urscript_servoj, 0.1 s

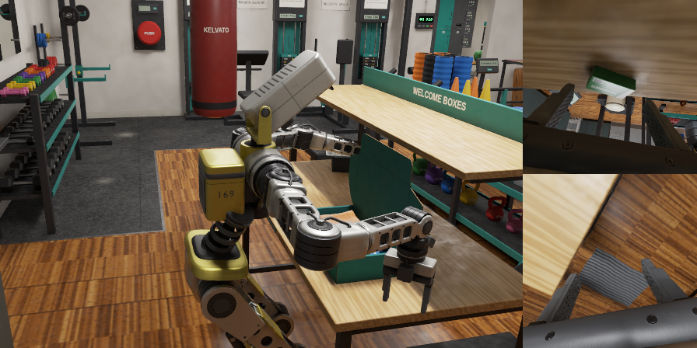R joints 83 97 -88 120 -91 86 -21, 305 -424 80, 0 0 -100, 70 -71 0, 80. L joints 83 36 -96 54 92 -39 0, 699 275 56, 60 -20 -77, 31 95 0, 91. Torso joints 314. Base. Camera -286 -1321 750, 23 91 -33, 97 -24 2
servoj([1.4515, 1.6936, -1.5283, 2.1013, -1.5967, 1.4990, -0.3730]) # right
rq_move(68) # right
servoj([1.4522, 0.6344, -1.6842, 0.9434, 1.6035, -0.6801, -0.0072]) # left
rq_move(45) # left
set_torso([0.314])
set_base([0.000, 0.000, 0.0000])

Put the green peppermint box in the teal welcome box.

servoj([1.3809, 0.5650, -1.5800, 0.7670, 1.7437, -0.6980, -0.3116]) # left
rq_move(46) # left
set_base([0.000, 0.000, -0.0005])
